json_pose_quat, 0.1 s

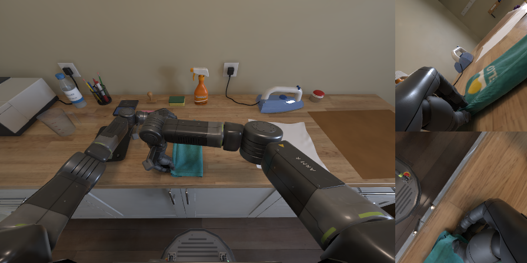R 360 105 937, 0 -58 -82, 3 82 -57, 1, tips 16 42 122, 21 58 125, 4 57 124, -13 53 122, -28 55 109. L 605 119 938, 26 -57 -78, -7 80 -60, 0, tips 14 -37 125, 18 -53 126, 3 -53 126, -13 -47 122, -28 -49 110. Base. Head 0 48. Camera 72 2 1481, 67 0 -74, 0 -100 0
{"right": {"position": [0.360, 0.105, 0.937], "rotation": [0.004, 0.015, 0.953, -0.302], "gripper": 0.001, "thumb": [0.016, 0.042, 0.122], "index": [0.021, 0.058, 0.125], "middle": [0.004, 0.057, 0.124], "ring": [-0.013, 0.053, 0.122], "little": [-0.028, 0.055, 0.109]}, "left": {"position": [0.605, 0.119, 0.938], "rotation": [0.114, -0.072, 0.941, -0.311], "gripper": 0.000, "thumb": [0.014, -0.037, 0.125], "index": [0.018, -0.053, 0.126], "middle": [0.003, -0.053, 0.126], "ring": [-0.013, -0.047, 0.122], "little": [-0.028, -0.049, 0.110]}, "base": [0.000, 0.000, 0.000], "head": [-0.001, 0.836]}

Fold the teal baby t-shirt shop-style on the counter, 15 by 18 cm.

{"right": {"gripper": 0.000, "thumb": [0.016, 0.049, 0.119], "index": [0.020, 0.052, 0.123], "middle": [0.004, 0.056, 0.123], "ring": [-0.013, 0.056, 0.122], "little": [-0.028, 0.059, 0.109]}, "left": {"thumb": [0.017, -0.055, 0.118], "index": [0.020, -0.044, 0.123], "middle": [0.004, -0.051, 0.124], "ring": [-0.013, -0.052, 0.122], "little": [-0.029, -0.053, 0.110]}, "head": [-0.004, 0.834]}
